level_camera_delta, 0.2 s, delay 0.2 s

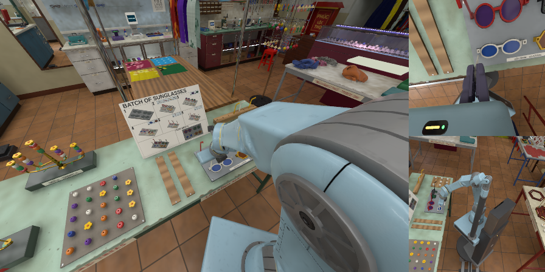R 35 477 340, -17 94 30, 87 0 49, 3. Base. Head 15 46. Camera 613, 0 72 70, 100 0 0

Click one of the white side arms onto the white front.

R499500503500500500497 B500500500 E499500
